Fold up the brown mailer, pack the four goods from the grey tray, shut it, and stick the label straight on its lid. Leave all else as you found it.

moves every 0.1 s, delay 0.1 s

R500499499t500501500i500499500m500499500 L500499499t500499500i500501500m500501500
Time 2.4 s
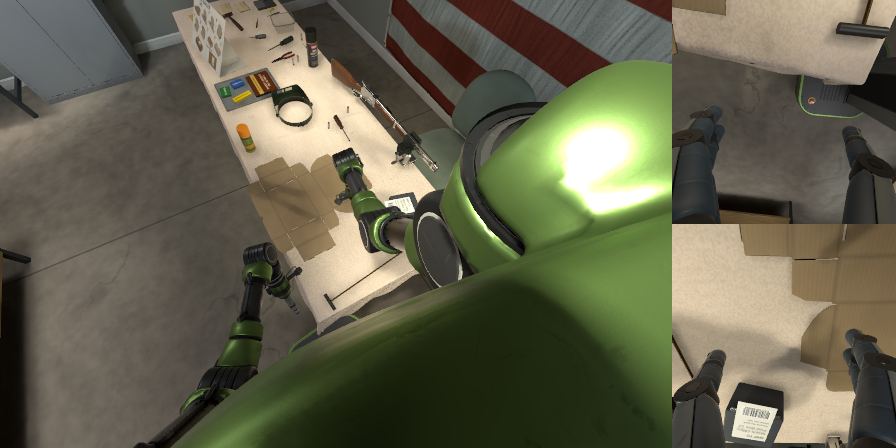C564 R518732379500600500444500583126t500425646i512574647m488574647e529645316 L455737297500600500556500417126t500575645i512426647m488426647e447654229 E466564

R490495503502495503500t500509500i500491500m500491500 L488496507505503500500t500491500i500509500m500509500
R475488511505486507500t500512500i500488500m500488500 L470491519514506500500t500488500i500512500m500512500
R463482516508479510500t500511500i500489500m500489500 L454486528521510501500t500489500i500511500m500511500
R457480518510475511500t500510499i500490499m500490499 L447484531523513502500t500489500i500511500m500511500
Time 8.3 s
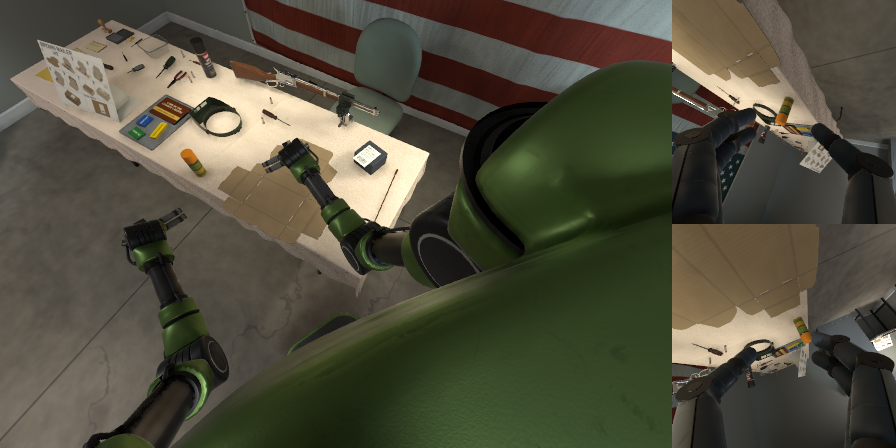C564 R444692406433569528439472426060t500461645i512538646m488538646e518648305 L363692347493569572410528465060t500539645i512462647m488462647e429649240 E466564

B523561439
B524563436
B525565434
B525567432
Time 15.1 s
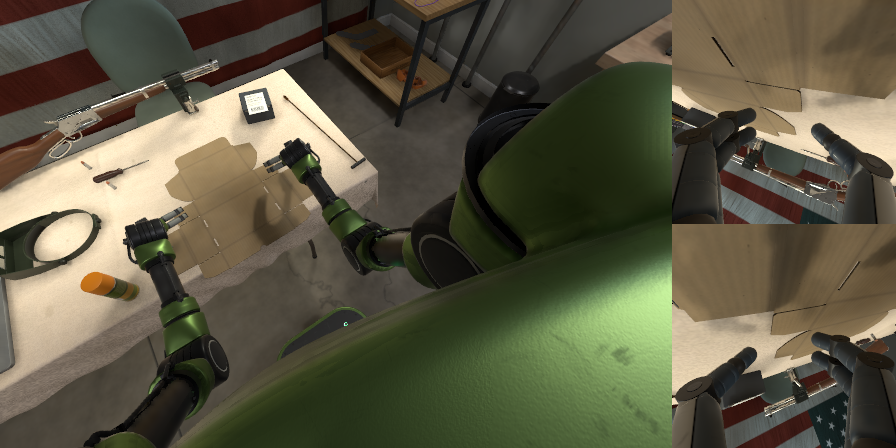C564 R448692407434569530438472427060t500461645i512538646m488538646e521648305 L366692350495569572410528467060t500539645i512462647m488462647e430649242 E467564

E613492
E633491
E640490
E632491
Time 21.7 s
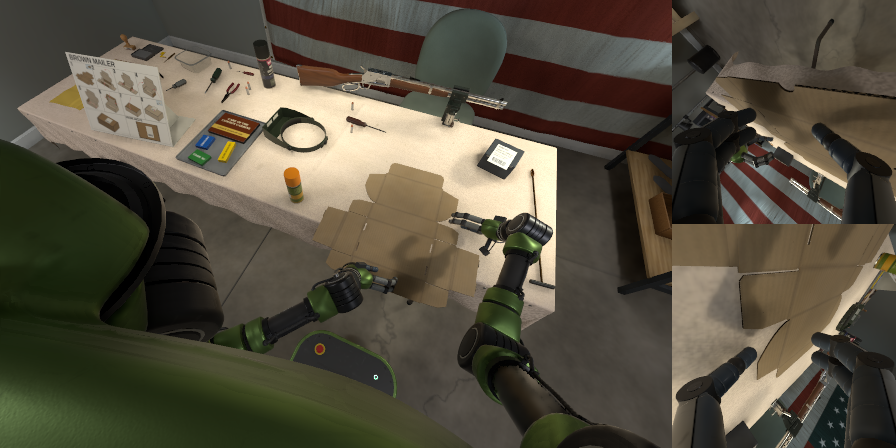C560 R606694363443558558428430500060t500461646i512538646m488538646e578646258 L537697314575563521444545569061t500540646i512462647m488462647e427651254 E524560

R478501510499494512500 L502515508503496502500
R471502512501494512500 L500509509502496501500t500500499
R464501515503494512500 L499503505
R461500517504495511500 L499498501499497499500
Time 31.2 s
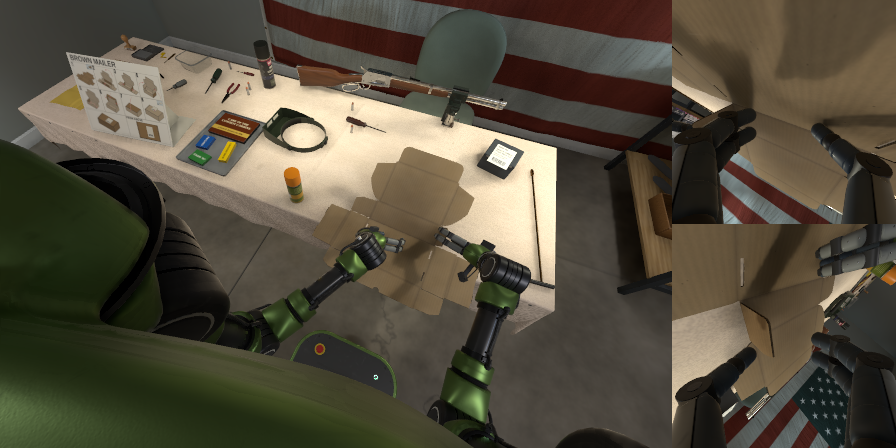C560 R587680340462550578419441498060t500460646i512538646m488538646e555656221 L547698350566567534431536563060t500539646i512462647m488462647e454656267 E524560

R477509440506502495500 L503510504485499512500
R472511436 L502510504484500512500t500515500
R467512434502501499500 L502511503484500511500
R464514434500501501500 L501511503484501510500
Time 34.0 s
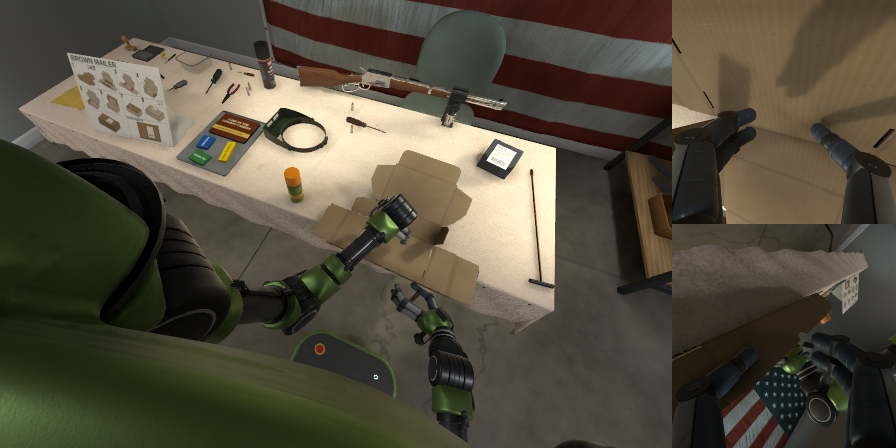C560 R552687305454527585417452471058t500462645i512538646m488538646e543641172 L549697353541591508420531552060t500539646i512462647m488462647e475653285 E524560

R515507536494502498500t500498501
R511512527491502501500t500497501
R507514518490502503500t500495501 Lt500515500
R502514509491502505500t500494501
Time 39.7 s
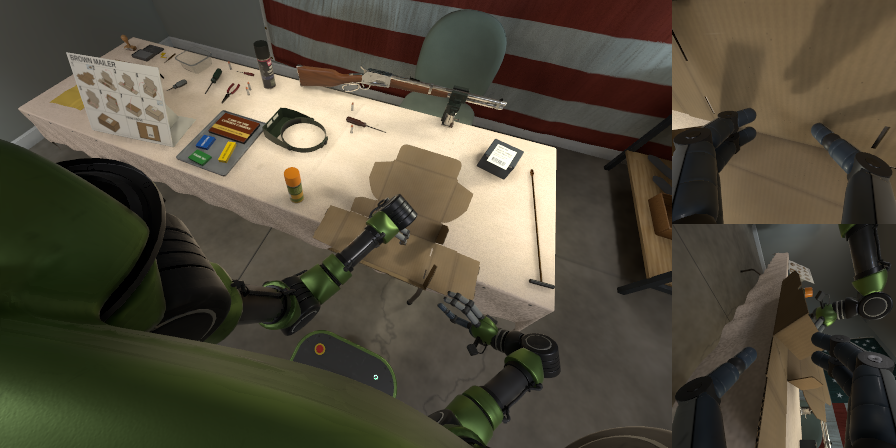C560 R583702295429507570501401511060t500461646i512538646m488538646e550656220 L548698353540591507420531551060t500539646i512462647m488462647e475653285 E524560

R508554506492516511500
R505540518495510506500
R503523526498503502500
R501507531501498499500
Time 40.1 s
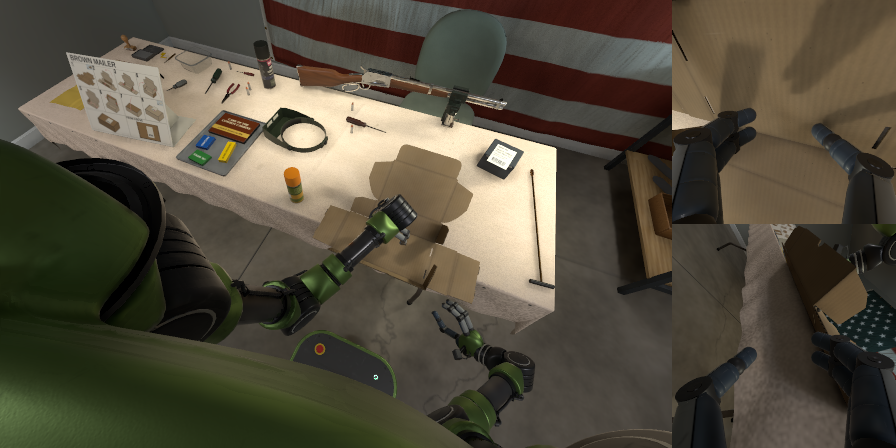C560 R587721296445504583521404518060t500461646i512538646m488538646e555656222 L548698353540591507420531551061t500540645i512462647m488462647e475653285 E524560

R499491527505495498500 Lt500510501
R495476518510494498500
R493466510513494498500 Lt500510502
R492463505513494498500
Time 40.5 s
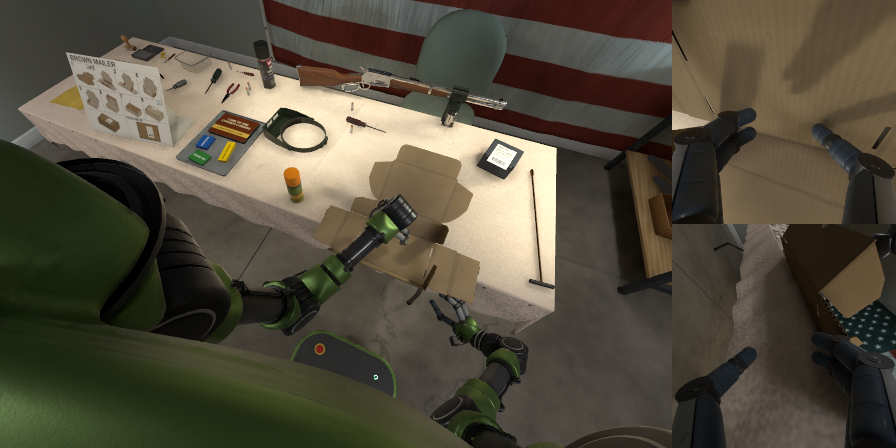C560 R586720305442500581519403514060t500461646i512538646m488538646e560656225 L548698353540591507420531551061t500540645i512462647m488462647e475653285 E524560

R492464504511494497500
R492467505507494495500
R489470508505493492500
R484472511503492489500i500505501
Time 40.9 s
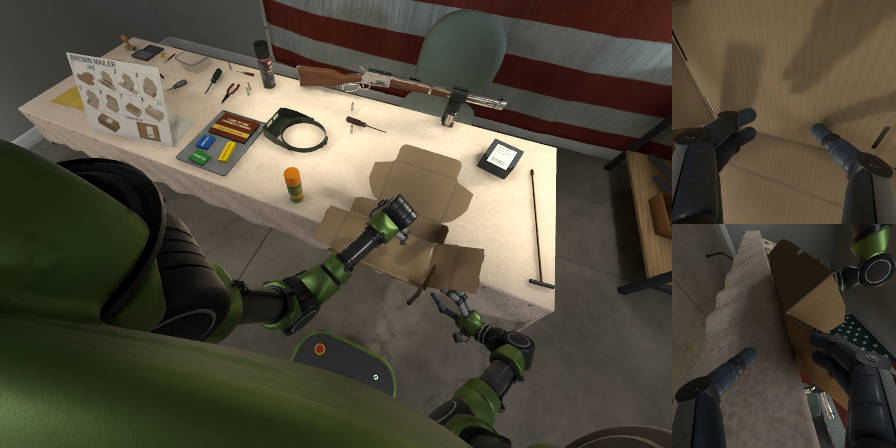C560 R584708306436492576515401502058t500461646i512534646m488538646e557656224 L548698353540591507420531551060t500539646i512462647m488462647e475653285 E524560

R481476513502491487500i500507501
R481482512500491486500i500508501
R485489510499492487500i500508501
R490496506498495490500i500507501
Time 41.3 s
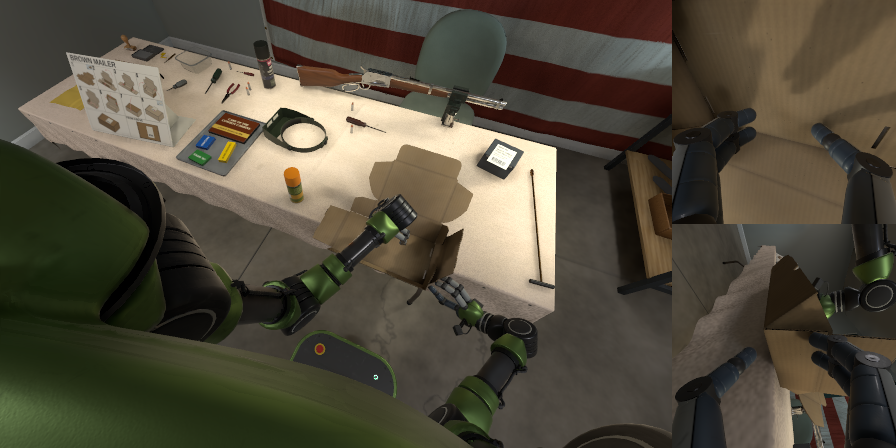C560 R578700310428500569500400500059t500461646i512536646m488538646e554656221 L548698353540591507420531551060t500539646i512462647m488462647e475653285 E524560

R495500503499498494500
R498501501499500497500
R499501501 Lt500510501
Ri500502500
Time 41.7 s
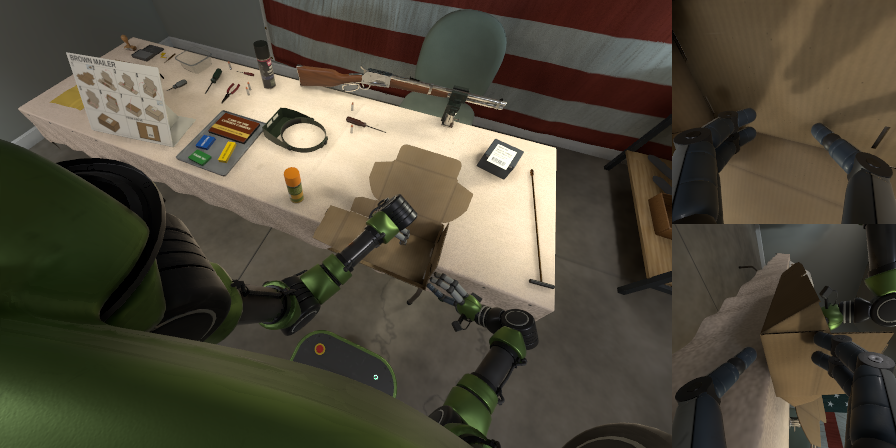C560 R576699311425508566491400502061t500461646i512541647m488538646e553656220 L548698353540591507420531551060t500539646i512462647m488462647e475653285 E524560

Ri500501500
hold
R500501500499501500500i500499500
R506505493495504500500
R513510484489508500500i500498500
R517512476486510499500
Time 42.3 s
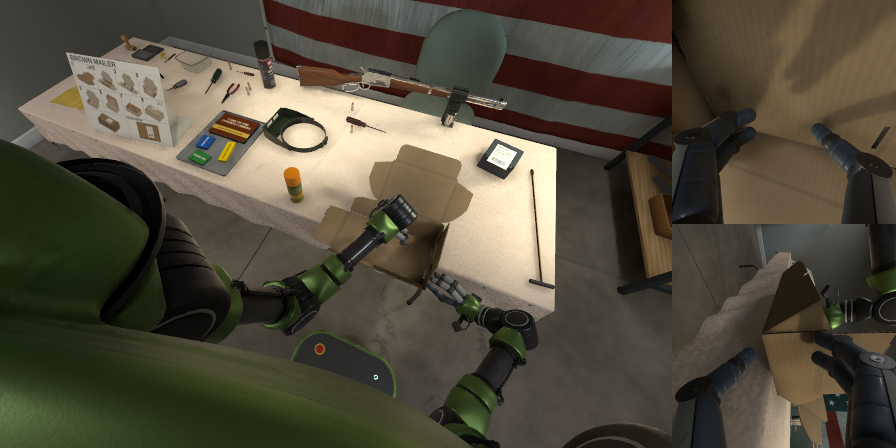C560 R577700311426509567491400503061t500461646i512541647m488538646e553656220 L548698353540591507420531551060t500539646i512462647m488462647e475653285 E524560

R517511471485509498500i500497500
R515508464484507495500
R512504459484504493500i500498500
R508496459484500490500i500499500
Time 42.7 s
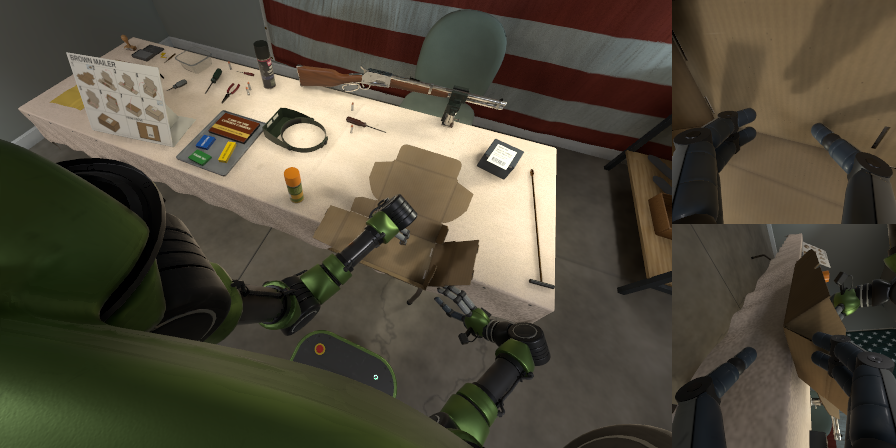C560 R583704301434522572490403521060t500461646i512539647m488538646e548656218 L548698353540591507420531551060t500539646i512462647m488462647e475653285 E524560

R503485465485496487500
R495468479488490484500
R488454495491484482500
R482443510495480481500 L498512496496500499500
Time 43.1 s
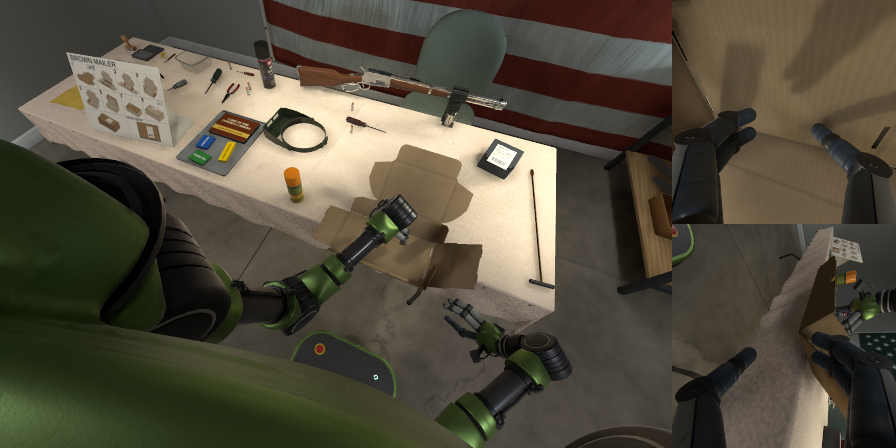C560 R585700289437543565476410537060t500461646i512538647m488538646e542655214 L548698353540591507420531551060t500539646i512462647m488462647e475653285 E524560

R478440522498479479500 L498508496496501500500
R475443532502481479500 L498493496495502501500
R473449540505482479500 L495477496495503501500t500509501
R473459547507485481500 L486464503494501501500t500507500
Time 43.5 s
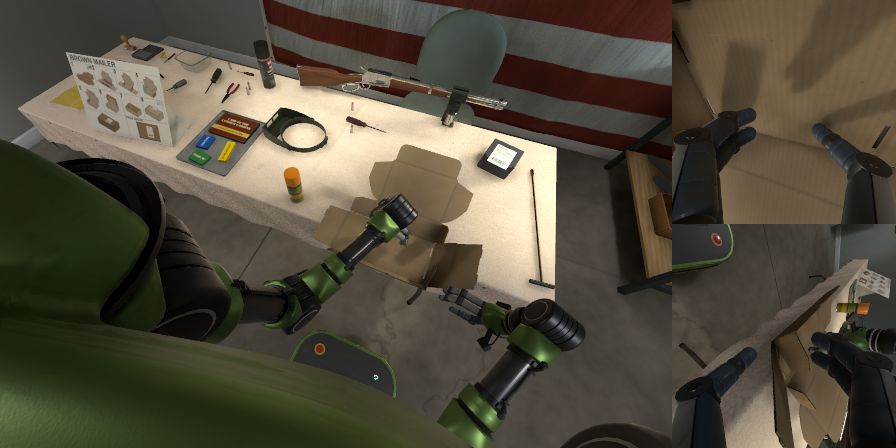C560 R578681294437562547447422532060t500461646i512538647m488538646e546655213 L548698352539592505420531552063t500541646i512462647m488462647e475652285 E524560

R472468552508488482500 L474459511494500501500t500496499
R473480556509492484500 L459467521492497502500t500492499
R474491559508494486500 L449478531491496503500t500492499
R475504560506497487500 L444490540490496502500
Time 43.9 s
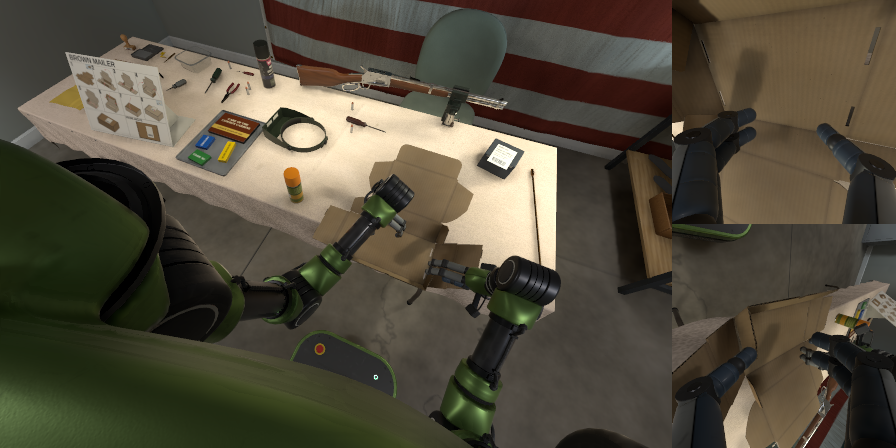C560 R569669311446572544426434516060t500461646i512538647m488538646e554656219 L541686355537593498420533550065t500544646i512462647m488462647e475651288 E524560

R477515560505500489500 L445499546490497499500
R479526556503503490500 L451507551491500495500
R482533551502504491500 L459514553493504491500
R485540543500505492500 L471518553496507486500
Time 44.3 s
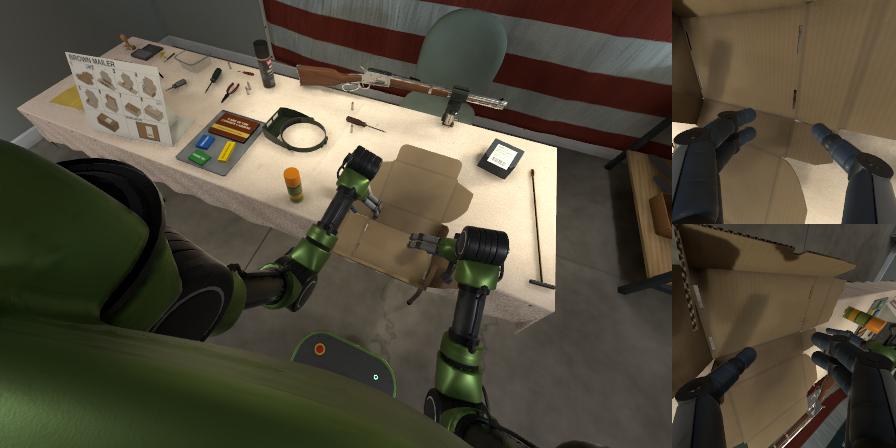C560 R561673331456576547417445511060t500461646i512538647m488538646e557656230 L522684369538592488419539543061t500539645i512462647m488462647e473649297 E524560

R489545535498506492500 L482521551498509482500
R492547525497507493500 L495521545499510478500
R495546517496507494500 L506520536499509475500
R497539510497506496500 L517515519496507473500
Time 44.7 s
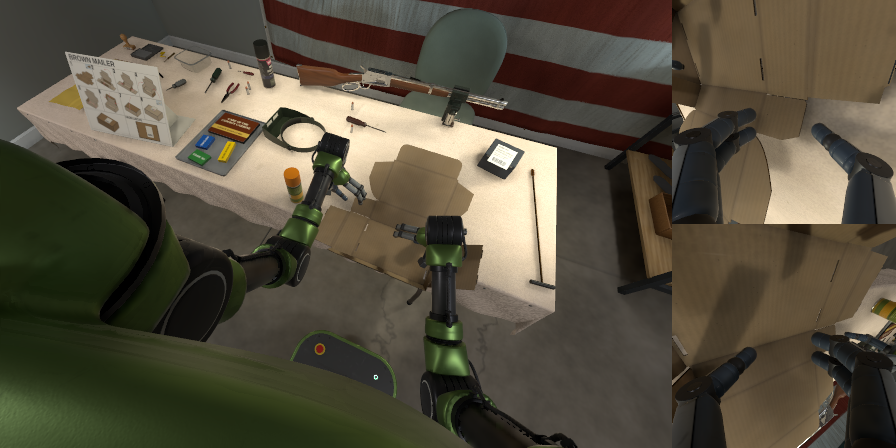C560 R557687345466581548413453517060t500461646i512538647m488538646e556655238 L515691387553582479433557548061t500539645i512462647m488462647e469645309 E524560

R499531504498504496500 L523509504493505473500
R500521500 L524503493491503478500
R500514497499501498500 L520499489492501484500
R500512495 L513499491495500491500
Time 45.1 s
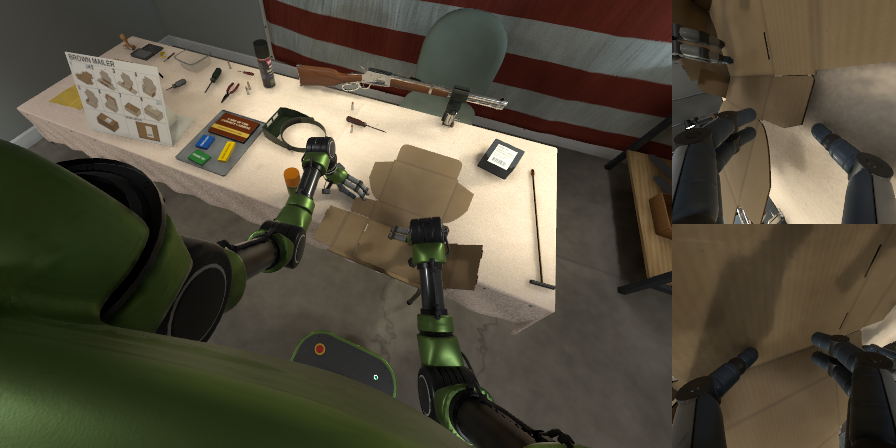C560 R557698348473584547412459523057t500463645i512538647m488538646e555654240 L522695391573560468457577547061t500539645i512462647m488462647e467641317 E524560

R499511494499500502500t500495501
R499510494t500493502
Rt500492502 L501499499500500499500
Rt500490502
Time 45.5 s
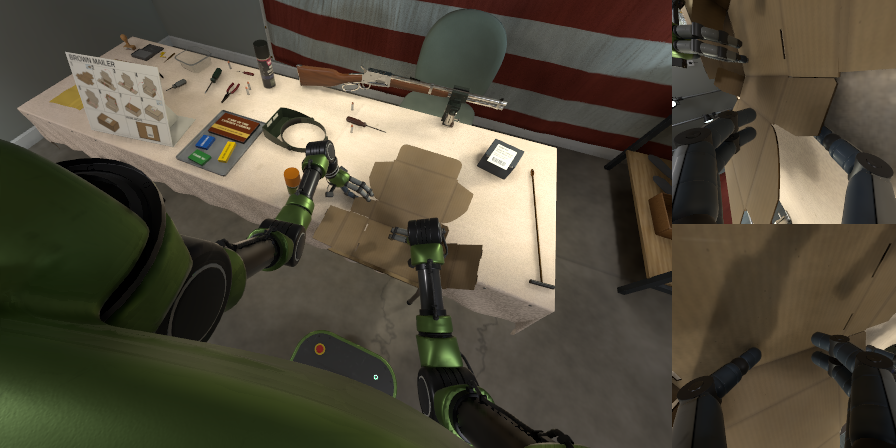C560 R557698348475584548411460523054t500466644i512538647m488538646e555654240 L525694389578553466463582543061t500539645i512462647m488462647e467640318 E524560

Rt500489502
Rt500488502
Rt500487502
Rt500487502 L500499498500499501500
Rt500486502 L501497495500496501500
Rt500485502 L501491491499495502500
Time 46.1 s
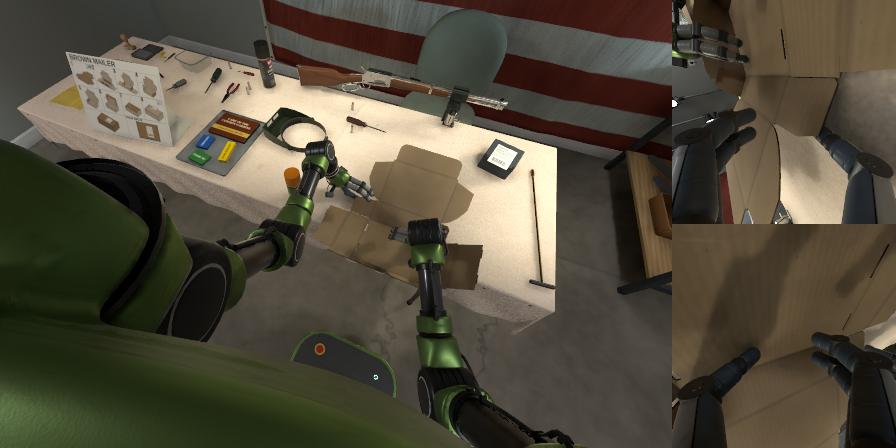C560 R557698348475584548411460523055t500465645i512538647m488538646e556654240 L525694389578552466464583543061t500539645i512462647m488462647e467641317 E524560

Rt500484502 L501480486497496502500
L502468481495498502500
Rt500483501 L504460475493499502500
Rt500483501 L511461471492499501500
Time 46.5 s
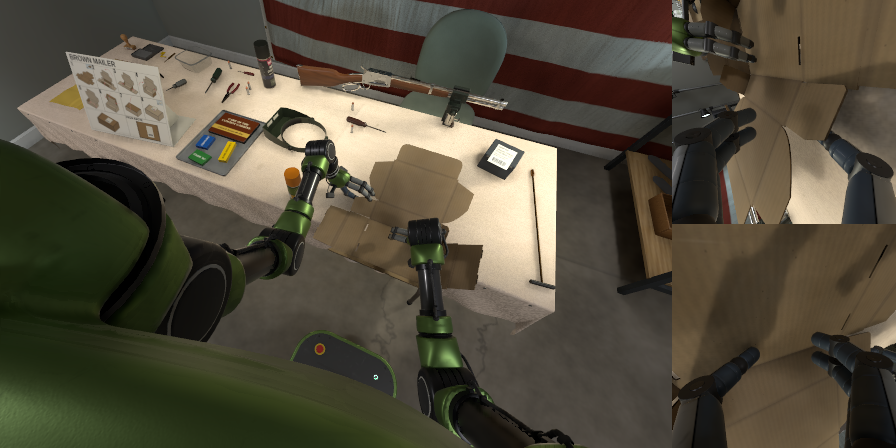C560 R557698348475584548411460523056t500464645i512538647m488538646e556654240 L526688385579553469460583539061t500540645i512462647m488462647e467644313 E524560

Rt500482501 L522470467492498500500
L532483469493497499500t500498500
Rt500481501 L538496474496496498500
L539506483500494498500t500497500
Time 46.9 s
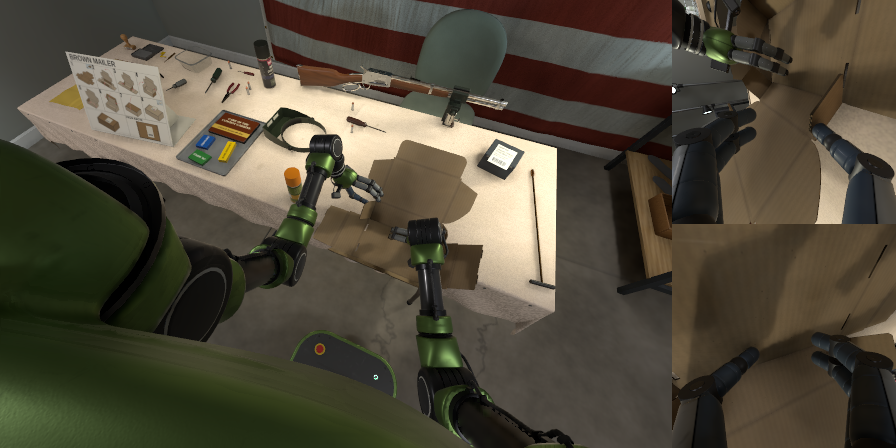C560 R557698348475584548411460523057t500464646i512538647m488538646e556654240 L532678375579551466458585531062t500541645i512462647m488462647e468646307 E524560

Rt500481500 L538515492503492498500
Rt500480500 L534520499506491499500
L528524503508490499500
Rt500479500 L521522504509491499500
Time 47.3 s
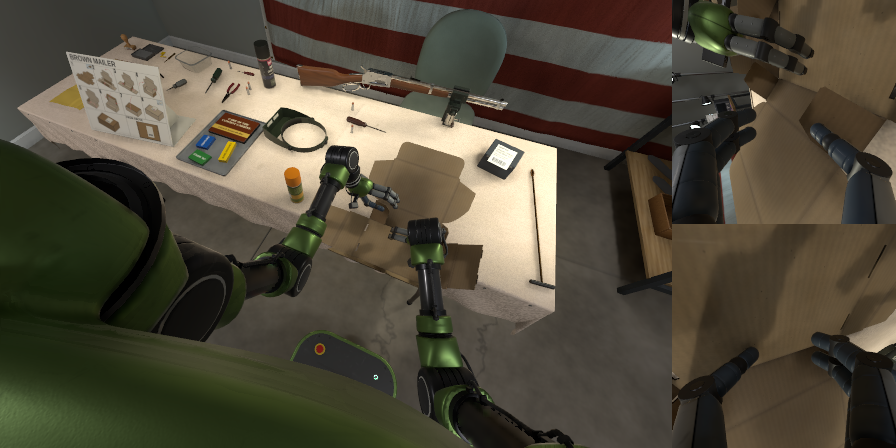C560 R557698349475584548411460523057t500463646i512538647m488538646e556654240 L545681372582550474457586529059t500538645i512462647m488462647e471648303 E524560

L513516502508492499500
L503505499508495499500
Rt500478499 L492493496507497500500t500501500
L482484495507500501500
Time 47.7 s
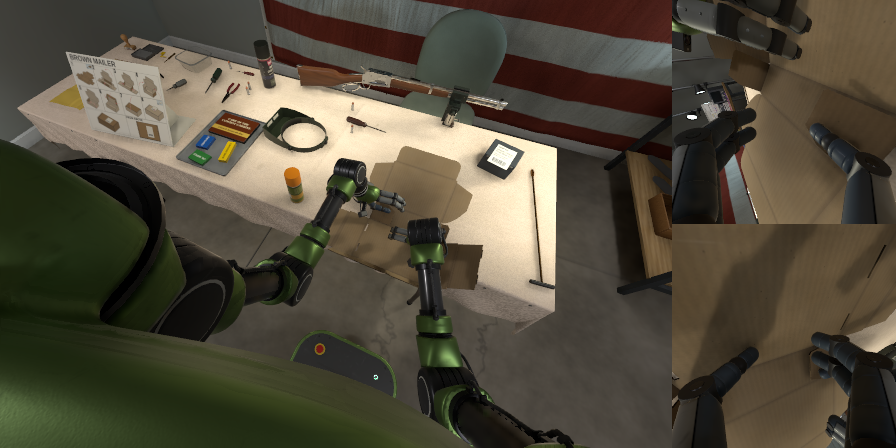C560 R557698349475584548411460523058t500463646i512538647m488538646e556654240 L550687373585551487455583533059t500537645i512462647m488462647e471650298 E524560

Rt500477499 L474476496507501502500
L469478499507501503500t500502501
L466485503507501504500
Rt500477499 L469493507507501504500t500501500
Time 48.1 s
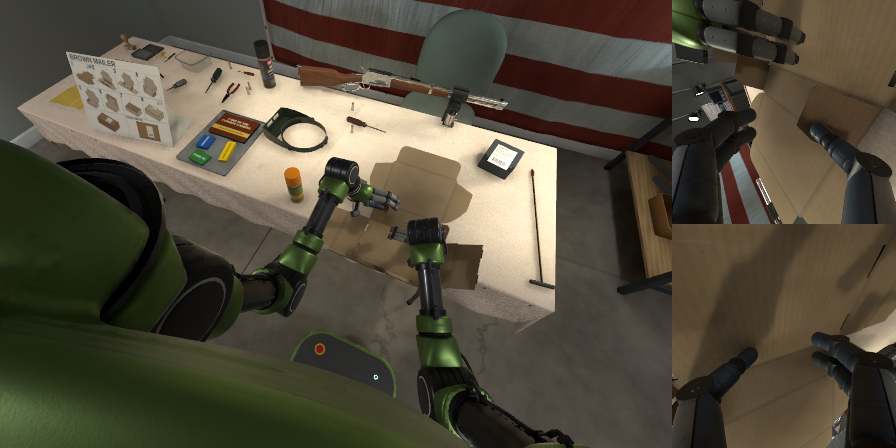C560 R557698349475584548411460523058t500462645i512538647m488538646e556654240 L542681372584554492453579540060t500538645i512462647m488462647e467652293 E524560

L473498511509502503500
L478500512510503503500
Rt500477499 L480501509511503503500
Rt500476499 L474502499509502503500
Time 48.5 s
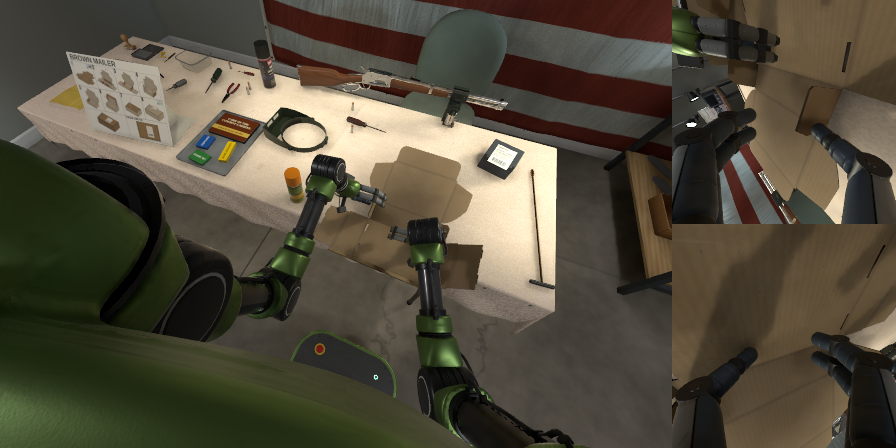C560 R557698349475584548411460523059t500462645i512538647m488538646e556654240 L532679375581558495451573549060t500539646i512462647m488462647e465653291 E524560

L462505484504500504500
L451508469498498504500
L444510458494495505500
L444511450491494504500
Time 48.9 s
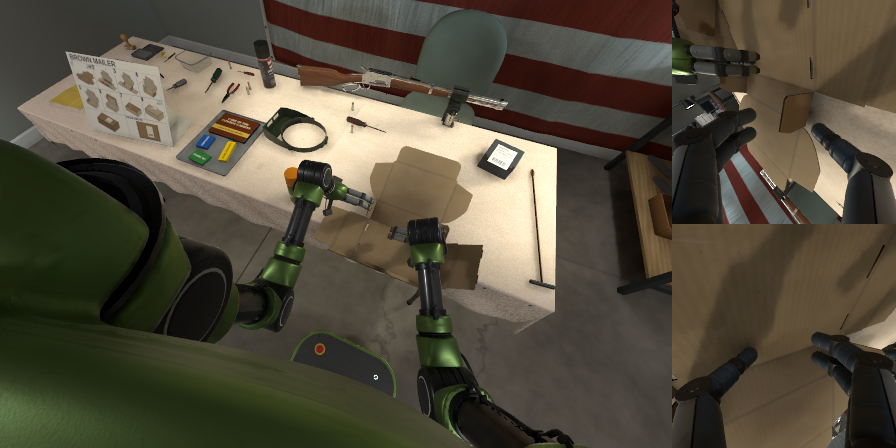C560 R557698349475584548411460523059t500462645i512538647m488538646e556654240 L519681372579561498449567553060t500539646i512462647m488462647e460655283 E524560

L446512446488493504500
Rt500476500 L453513443486493502500
L462514443486493501500
L473514445486494499500
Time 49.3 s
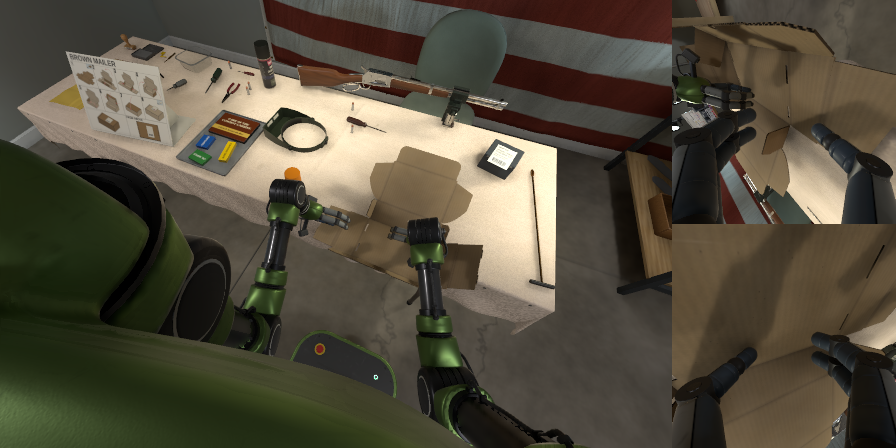C560 R557698349475584548411460523059t500461645i512538647m488538646e556654241 L500685354576564497442571541060t500539646i512462647m488462647e455656266 E524560

Rt500475499 L484514449486496498500
L496514455487499495500
L507514462489501493500
L516511471493504492500
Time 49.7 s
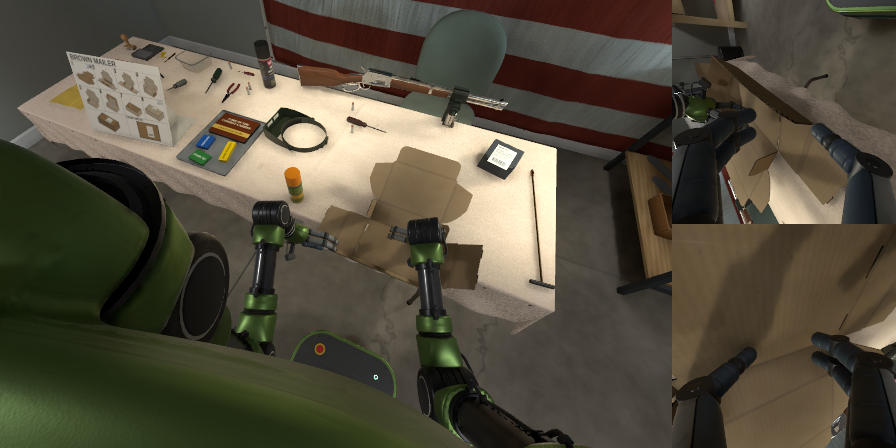C560 R557697349474584548411460523060t500461646i512538647m488538646e556654241 L493690337578561492442577525061t500539646i512462647m488462647e455655252 E524560

L520507481497506492500
L519500494502507494500
L515492508508508498500
L513484519513509500500
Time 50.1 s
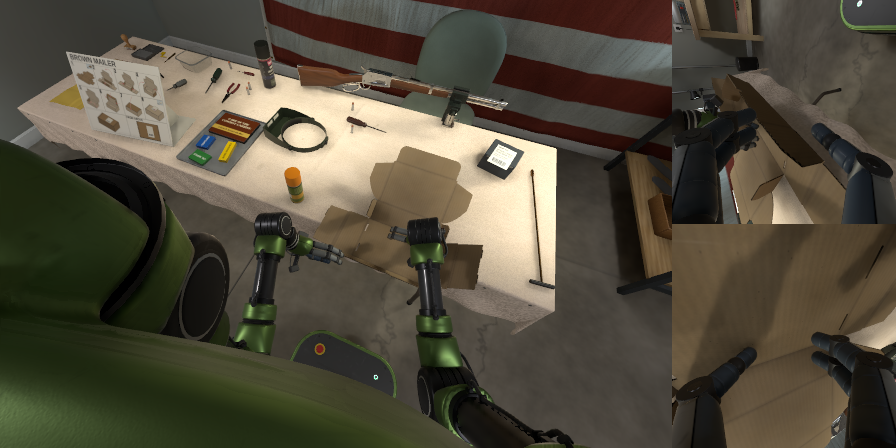C560 R557697349475584548411460523060t500461646i512538647m488538646e556654241 L498692329583553484451584524061t500539646i512462647m488462647e454654248 E524560

L515480526517511501500
L520479527517512501500
L527480525516514501500
L534482518513515500500t500499500
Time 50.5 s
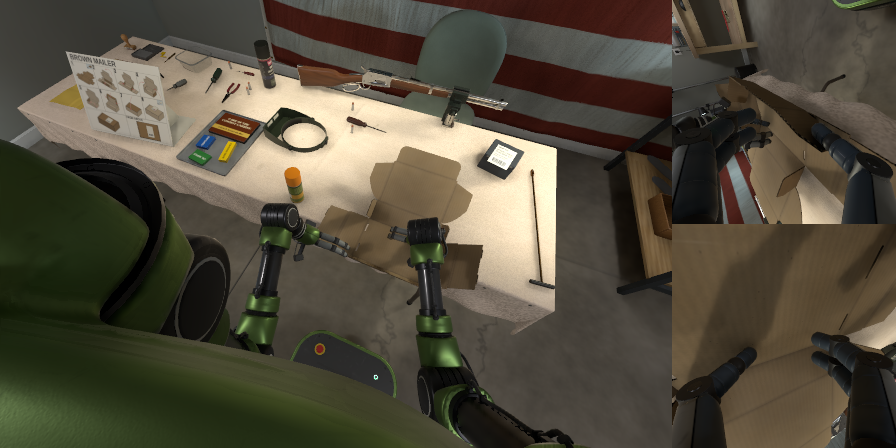C560 R557697349475584548411460523060t500461646i512538647m488538646e556654241 L503686336581556483455578544061t500540646i512462647m488462647e453655254 E524560

L541485508508517498500
L543490497503516497500
L541495487497515497500t500498500
L534502479492512498500
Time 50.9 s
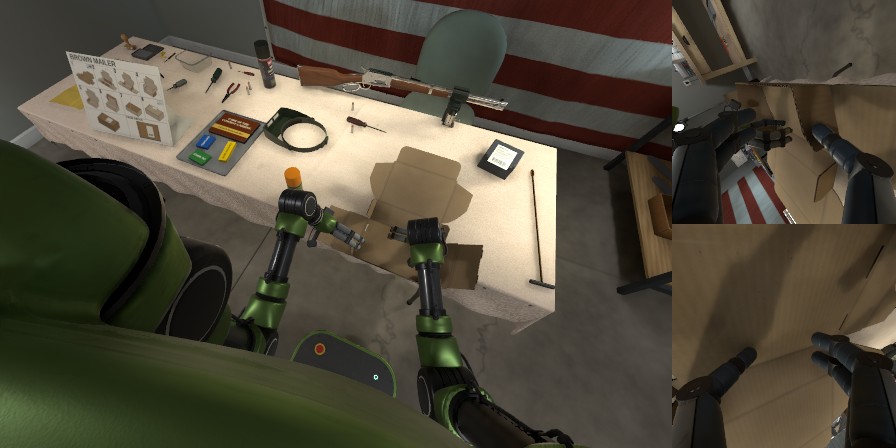C560 R557697349475584548411460523060t500461646i512538647m488538646e556654241 L516681340577558474466572560061t500540646i512462647m488462647e454656263 E524560

L527507474489510500500
L518511472487507502500t500498500
L511511472486505503500
L506510477487503504500
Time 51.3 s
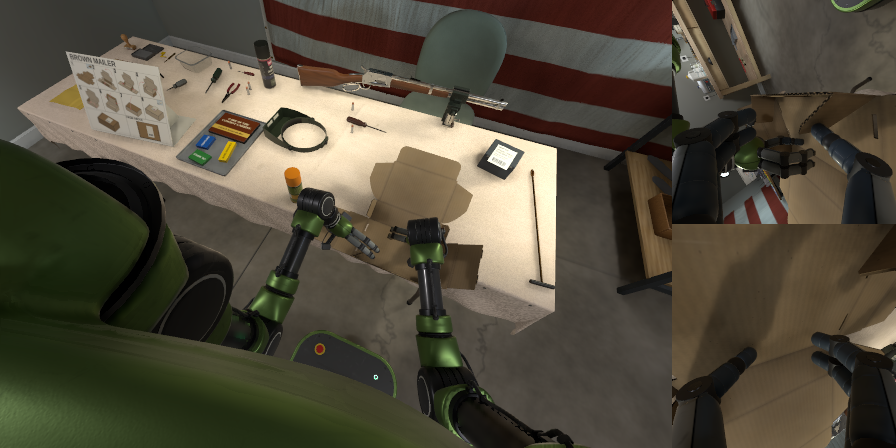C560 R557697349475584548411460523060t500461646i512538647m488538646e556654241 L525683331574554459474579556060t500539646i512462647m488462647e455656267 E524560

L503507484491501504500
Rt500475498 L501502496496500504500
L499496508502498503500
L495491520507496503500
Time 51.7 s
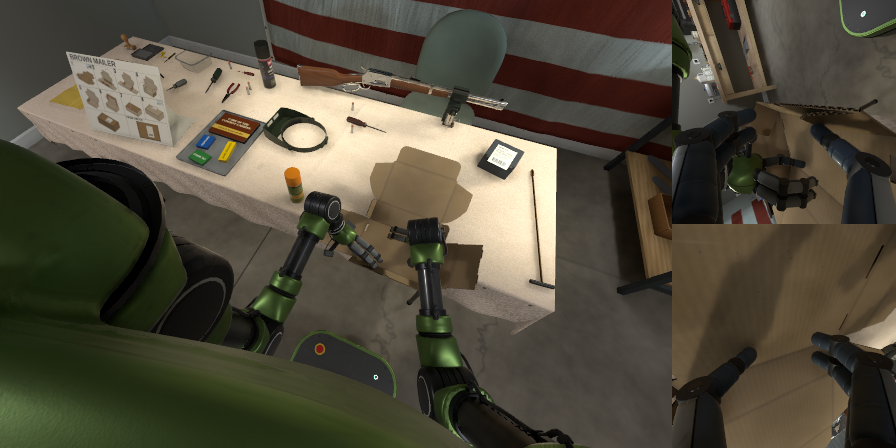C560 R557697349475584548411460523060t500461646i512538647m488538646e556654241 L526685325570551451471584547059t500538646i512462647m488462647e456656268 E524560

L491487528511494503500t500501500
L485487530511492503500
L479491526509490504500
L476496520505488505500
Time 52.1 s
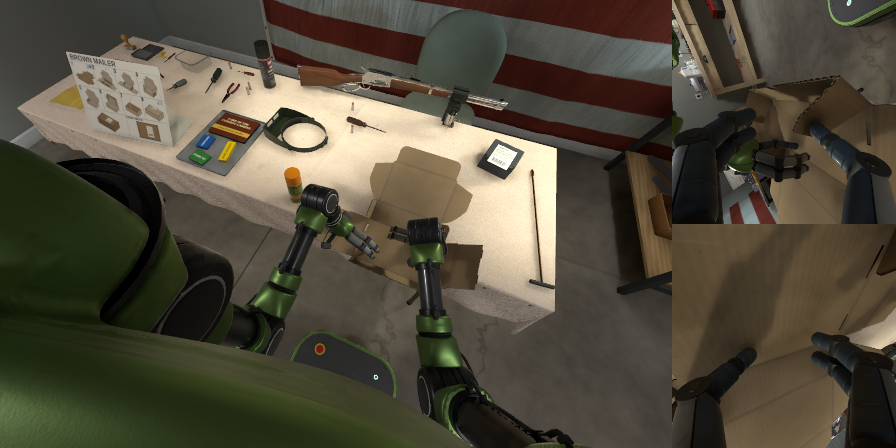C560 R557697349474584548411460523060t500461645i512538647m488538646e556654241 L523682334571558461466578553059t500538646i512462647m488462647e456656270 E524560

L475499514502488505500
L480500509500490504500
L486500504499493503500
L493500501
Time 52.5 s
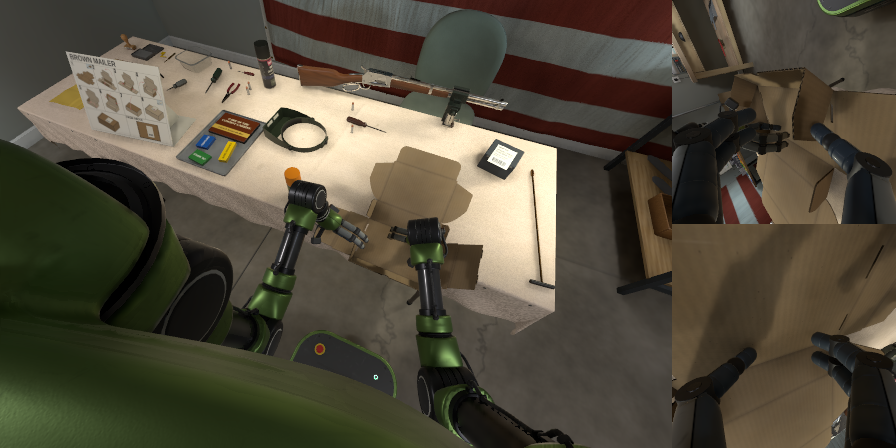C560 R557697349474584548411460523060t500461645i512538647m488538646e556654241 L515681340573563473455573551060t500539646i512462647m488462647e456656268 E524560

Rt500475499 L498500499499498501500
hold
hold
hold
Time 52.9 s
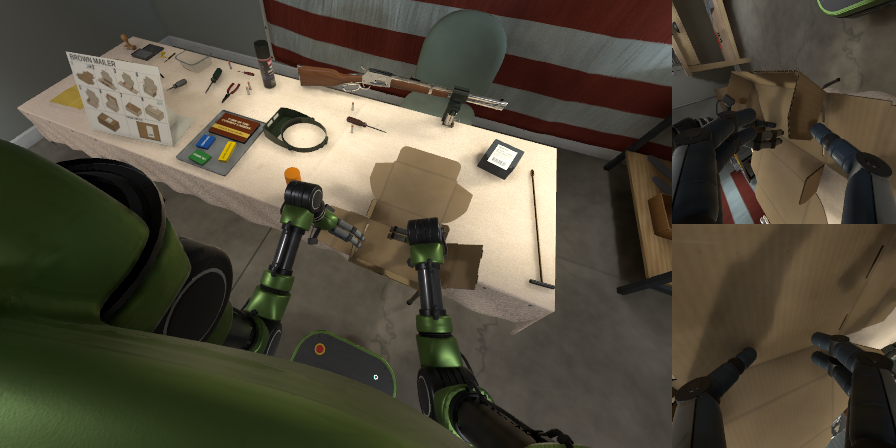C560 R557697349474584548411460523060t500461645i512538647m488538646e556654241 L513681340573564475452573548060t500539646i512462647m488462647e455656267 E524560

L501500500
hold
L502501501
hold
hold
L502500500
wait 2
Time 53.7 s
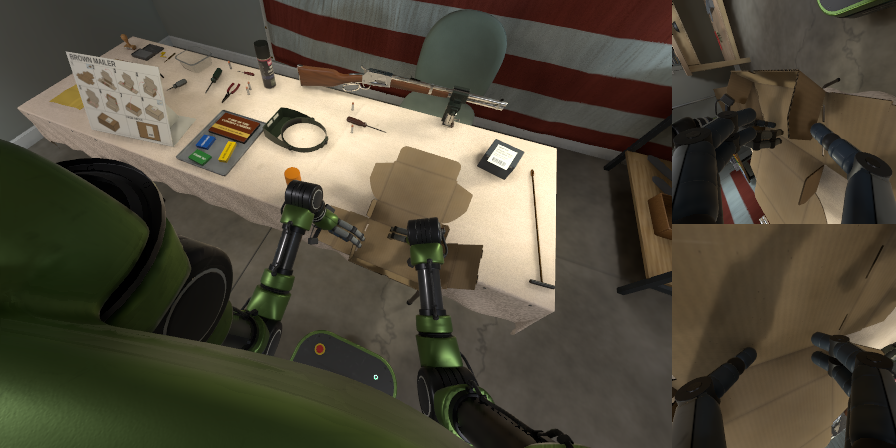C560 R557697349475584548411460523060t500461645i512538647m488538646e556654241 L513681340573564475452573548060t500539646i512462647m488462647e455656267 E524560

L489512480491498498500
L479523462483496496500
L478527452478496493500
L489522456480499489500
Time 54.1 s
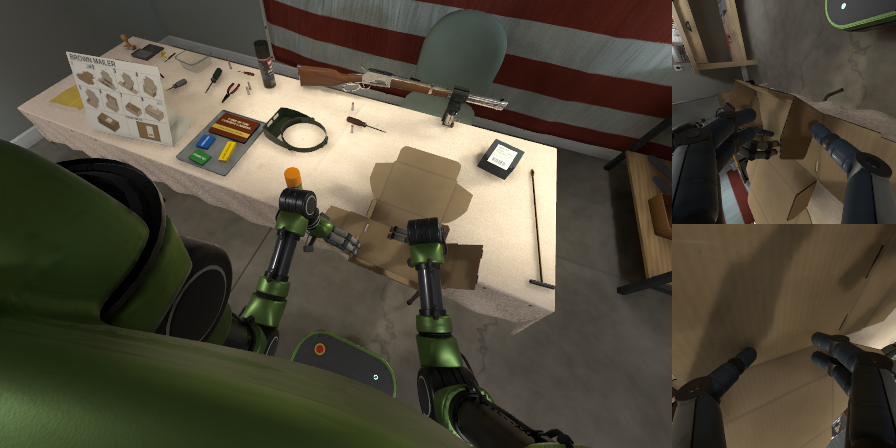C560 R557697349474584548411460523060t500461645i512538647m488538646e556654241 L509685333575559470453580538060t500539646i512462647m488462647e454656263 E524560

L509512466485503482500
L526503477490506475500
L532493495498505471500
L529485512504503471500
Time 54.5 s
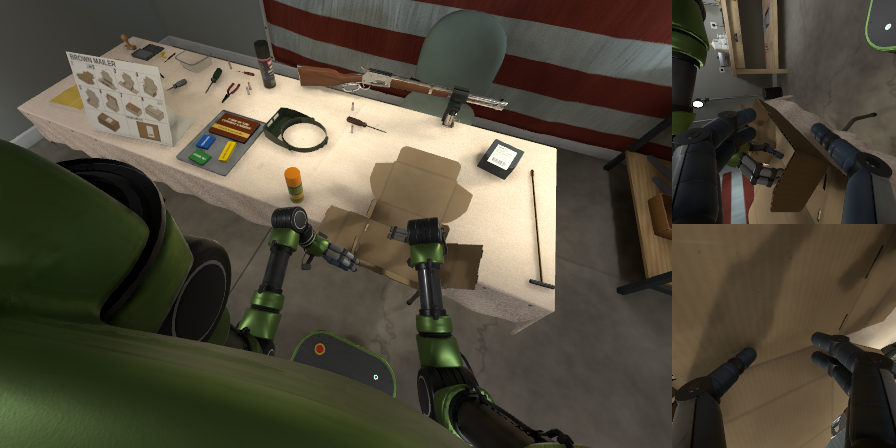C560 R557697349474584548411460523060t500461645i512538647m488538646e556654241 L512689321584534458474594524060t500539646i512462647m488462647e453656256 E524560

R503513495497500502500 L517481526508499475500
R503513495496500502500 L504482530508496479500
R503513495497501502500 L486492517497493484500
R503513494499501502500 L471505499484490487500
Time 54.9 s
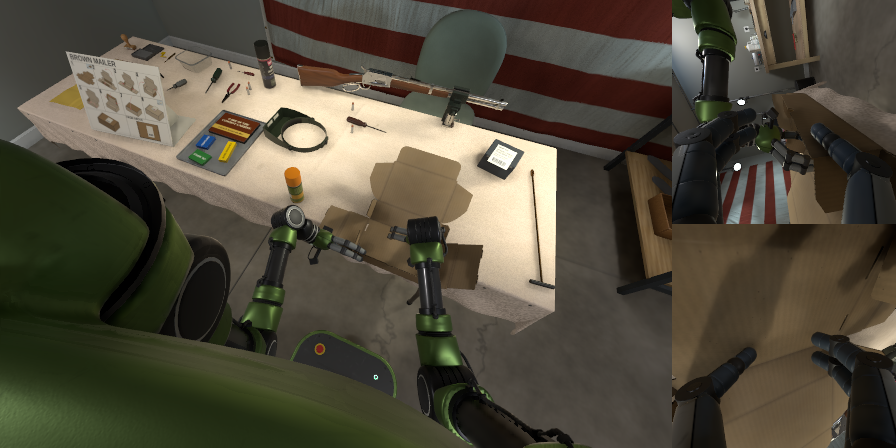C560 R557697349475584547411460523060t500461645i512538647m488538646e556654241 L517682329591511461502595530060t500539646i512462647m488462647e454656260 E524560

L463520489474487489500
R503513494 L462531490471483491500
L465541500473480493500
Rt500476499 L468548509475479496500
